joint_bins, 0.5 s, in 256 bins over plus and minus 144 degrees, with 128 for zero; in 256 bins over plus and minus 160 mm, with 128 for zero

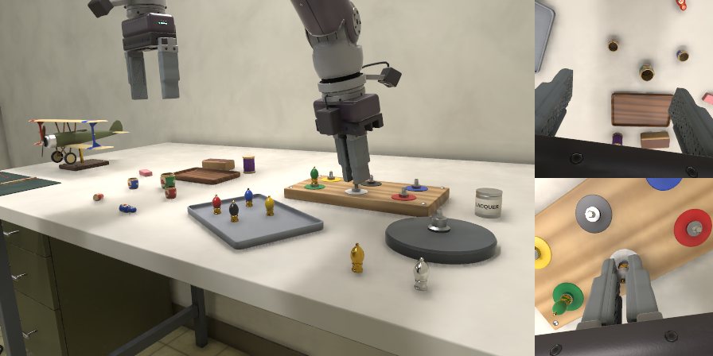R joints -13 72 2 50 -7 44 -151, 652 -67 49, 21 -3 -98, -20 -98 -1, 11. L joints 6 21 27 83 0 49 -6, 485 234 188, 0 0 -100, 0 100 0, 94. Torso joints 691. Camera 103 -427 188, 68 70 -21, 71 -71 -4

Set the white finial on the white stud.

127 130 127 125 125 132 144 1 128 128 128 128 128 128 128 255 128
